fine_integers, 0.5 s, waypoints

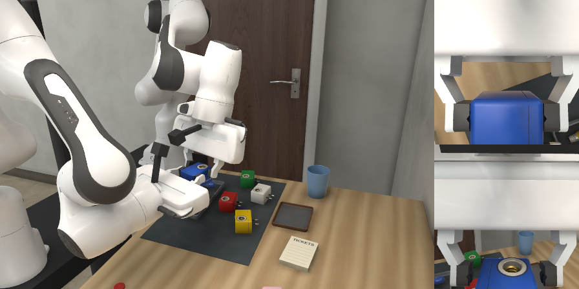R 509 -169 227, 26 96 8, 97 -26 1, 45. L 518 -134 233, -9 -33 -94, -97 26 0, 62. Camera 895 -734 577, -45 81 -38, 88 47 -3
50900,-16872,22676,-13296,-10290,-14441,4470,51829,-13385,23284,17368,-22555,3063,6188

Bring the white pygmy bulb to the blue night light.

50906,-16878,22687,-13302,-10282,-14450,3471,51712,-12193,25174,17804,-22240,2860,6188
